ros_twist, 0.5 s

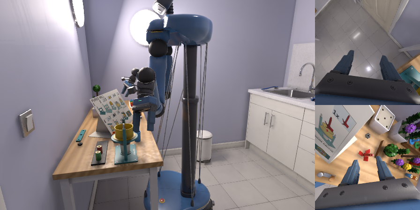R 455 -220 204, 50 1 -87, 74 -54 42, 45. L 80 694 254, 0 49 -87, 83 -48 -27, 70. Base. Camera -81 1361 526, 14 -96 -25, -99 -14 -2

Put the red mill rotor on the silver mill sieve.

right_twist: {linear: {x: 0.041, y: -0.013, z: -0.048}, angular: {x: 0.34, y: 0.00, z: -0.60}}
right_gripper: {position: 0.045}
left_twist: {linear: {x: 0.000, y: 0.000, z: 0.000}, angular: {x: 0.00, y: 0.00, z: 0.00}}
left_gripper: {position: 0.070}
cmd_vel: {linear: {x: 0.000, y: 0.000}, angular: {z: 0.000}}
